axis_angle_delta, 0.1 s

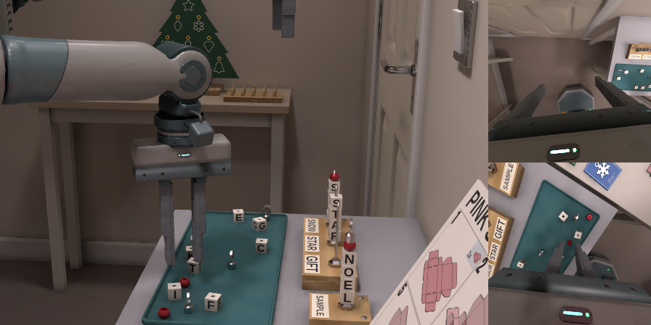R 480 -537 57, 0 0 -100, -99 -17 0, 28. L 691 -3 313, 0 0 -100, 0 -100 0, 128. Camera 485 -1440 468, 8 95 -29, 100 -9 0

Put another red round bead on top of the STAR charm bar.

right position: -0.1 0.0 -0.8; rotation: -0.32 0.49 0.82 0.1; gripper: 2.5
left position: 0.0 0.0 0.0; rotation: -0.55 -0.83 -0.06 0.1
